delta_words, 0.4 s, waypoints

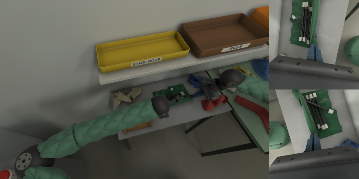R 338 666 360, -46 89 4, -14 -12 98, 2. L 148 671 290, 28 89 35, 18 30 -94, 2. Base. Camera 748, -2 85 52, 100 3 0

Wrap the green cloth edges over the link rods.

R right 1 down 1 near 2 tipaway 0 open 2 L right 0 tipaway 0 close 2 B500500500
